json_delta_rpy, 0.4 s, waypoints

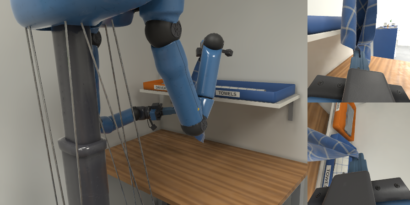R 513 -66 556, 67 68 -29, 22 18 96, 2. L 463 77 293, 46 -88 10, -84 -47 -28, 2. Camera -565 -805 623, 69 69 -20, 70 -71 -5

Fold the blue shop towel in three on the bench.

{"right": {"position": {"x": -3.4, "y": -42.1, "z": -61.7}, "rotation": {"roll": -0.3, "pitch": 3.8, "yaw": -6.2}, "grip": 0.00}, "left": {"position": {"x": 26.1, "y": 28.8, "z": 3.5}, "rotation": {"roll": 12.9, "pitch": -6.5, "yaw": 0.6}, "grip": 0.00}}
